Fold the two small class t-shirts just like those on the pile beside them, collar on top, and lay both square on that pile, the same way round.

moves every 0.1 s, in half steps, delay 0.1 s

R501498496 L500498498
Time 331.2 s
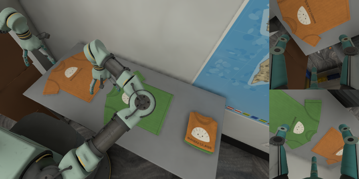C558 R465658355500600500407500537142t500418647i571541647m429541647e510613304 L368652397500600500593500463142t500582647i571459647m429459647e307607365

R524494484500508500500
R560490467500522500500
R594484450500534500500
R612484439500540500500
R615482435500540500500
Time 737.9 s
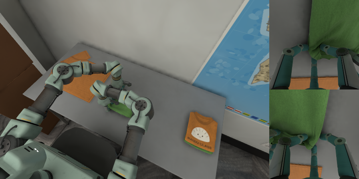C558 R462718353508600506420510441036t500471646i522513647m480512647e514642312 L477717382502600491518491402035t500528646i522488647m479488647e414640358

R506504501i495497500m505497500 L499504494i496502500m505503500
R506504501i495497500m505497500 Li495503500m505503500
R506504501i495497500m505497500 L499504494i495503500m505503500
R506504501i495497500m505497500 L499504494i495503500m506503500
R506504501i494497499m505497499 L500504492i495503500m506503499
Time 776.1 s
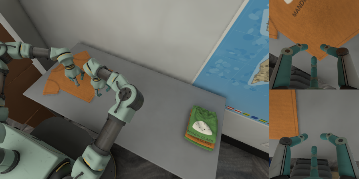C558 R453692368502600505562503422041t500471647i525514646m476514646e499619313 L407697389500600500566500575041t500529647i525486646m475485647e342619371

B500506500
hold
hold
hold
hold
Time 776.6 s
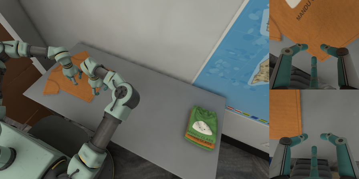C558 R450692369501600505562503422041t500471647i525514646m476514646e496619315 L405697391500600501566500575041t500529647i525486646m475485647e339619373

hold
hold
hold
hold
B500497500
B501486500
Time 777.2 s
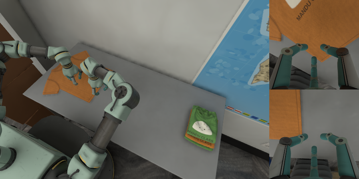C558 R450692369502600505562503422041t500471647i525514646m476514646e495619315 L404697391500600500566500575041t500529647i525486646m475485647e339619373

B501470500
B502457500
B501454500
B501462500
B501478500
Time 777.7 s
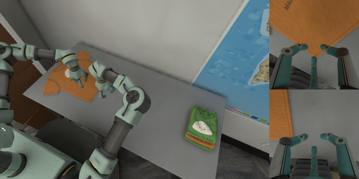C558 R464692363501600505562503422041t500471647i525514646m476514646e510619309 L419697385500600501566500575041t500529647i525486646m475485647e353619367

hold
hold
hold
hold
hold
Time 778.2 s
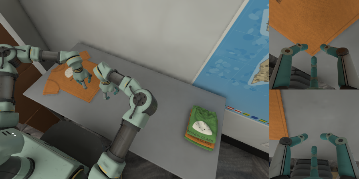C558 R467692362502600505563503422041t500471647i525514646m476514646e513619308 L421698384500600500566500575041t500528647i525486646m475485647e356619365

hold
hold
hold
hold
hold
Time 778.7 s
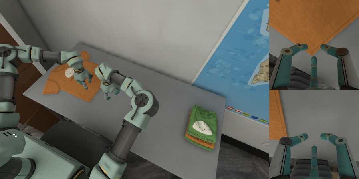C558 R468692361501600505562503422041t500471647i525514646m476514646e514619307 L423697383500600501566500575041t500529647i525486646m475485647e357619365

hold
R494498499500514500500t500498500i501501500m498501500 L485496503t500502500i501499500m499500500
R485498503500530500500t500495500i504503500m495502500 L467494510500502500500t500505500i505497500m495498500
R476500505500542502500i504503500 L452494517500504500500t500505500
R474500507502546502500m497502500 L447494518
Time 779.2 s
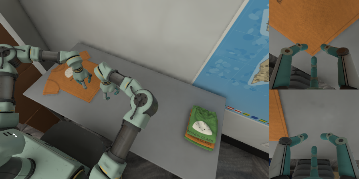C558 R467692362502600505557503418045t500469647i526515647m474515646e513619308 L421697384500600501566500575044t500530647i526485646m474485647e355619365

R474500507502546502500 L447496518500504500500i501499500
R476500505502546500500 L447494518500504500500
R476500505500546502500 L450494516500504500500
R476500505500544502500 L450494516500504500500
R476500505500544502500 L450496516500504500500
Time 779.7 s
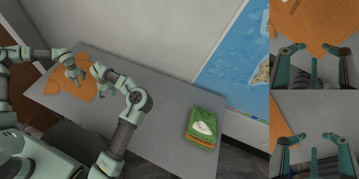C558 R462693364503600505527504404051t500466647i529517647m471517646e508620311 L410696388500600500569500573051t500534647i529483646m470483647e346620363

R476502505500544500500 L447496518500504502500
R476502505502546500500 L447496518502504502500
R476502505502546502500 L449496518502504500500
R476502505502546502500 L449496518502504500500
R476502505500544502500 L450496516500504500500
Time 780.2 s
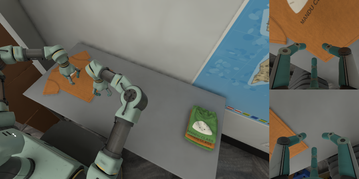C558 R457694365503600504493504400051t500466647i529517647m471517646e504622314 L398696392500600500571500571051t500534647i529483646m470483647e337621360

R476502505500544502500 L450496516500504500500
R476502505500544502500 L450498516500504500500e469520492
R476504505500546502500 L450498516500504500500
R476504505500546500500 L450498516500504502500
R476506505502546500500 L449498518500504502500
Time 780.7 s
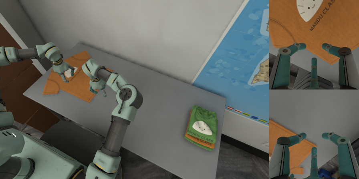C558 R451695367503600503461503408051t500466647i529517647m471517646e499624316 L388696396500600500573499568051t500534647i529483646m470483647e330623357

R476504505502546500500 L449498518500504500500
R479506504502544502500 L449500518500504500500e475518491
R478506506500544502500 L448500516500504500500e473522491
R479506504500544502500 L448502516e477524493
R476506505500546502500 L450502516502504500500
